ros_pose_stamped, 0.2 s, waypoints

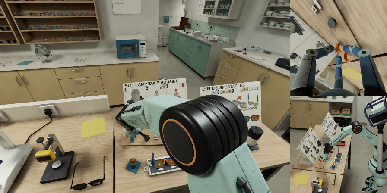R 554 316 74, 44 0 -90, -44 87 -22, 28, tips 0 -22 147, 19 11 147, -19 11 147. Base. Camera 60 217 659, 83 6 -56, 8 -100 0
pose: {position: {x: 0.5538, y: 0.3160, z: 0.0741}, orientation: {x: -0.249, y: 0.942, z: -0.059, w: 0.218}}
gripper: {position: 0.0283}
thumb: {thumb_x: 0.0000, thumb_y: -0.0222, thumb_z: 0.1469}
index: {index_x: 0.0190, index_y: 0.0112, index_z: 0.1466}
middle: {middle_x: -0.0192, middle_y: 0.0112, middle_z: 0.1470}
base: {forward: 0.0000, left: 0.0000, turn_left: 0.000}

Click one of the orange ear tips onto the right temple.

pose: {position: {x: 0.5630, y: 0.3157, z: 0.0559}, orientation: {x: -0.253, y: 0.941, z: -0.058, w: 0.219}}
gripper: {position: 0.0288}
thumb: {thumb_x: 0.0000, thumb_y: -0.0225, thumb_z: 0.1465}
index: {index_x: 0.0191, index_y: 0.0112, index_z: 0.1467}
middle: {middle_x: -0.0191, middle_y: 0.0112, middle_z: 0.1470}
base: {forward: 0.0001, left: 0.0000, turn_left: 0.000}
